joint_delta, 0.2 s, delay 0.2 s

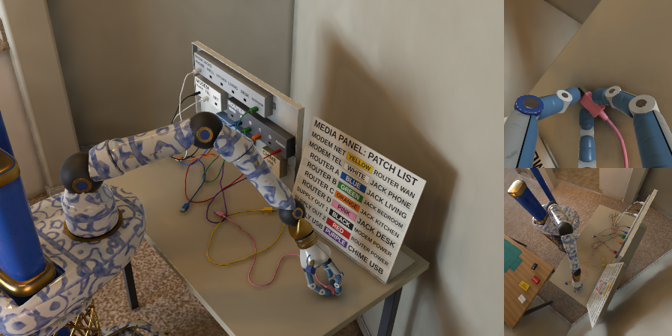R joints 39 67 -21 77 -26 12 -111, 404 -576 802, 2 -58 -82, -2 81 -58, 17, tips 0 -19 147, 13 6 144, -14 6 145. Torso joints 571. Base. Camera -570 -1078 2030, 62 50 -60, 63 -78 0

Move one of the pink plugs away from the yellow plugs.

R493506492497501499508485i494499497m507499497 B500500500
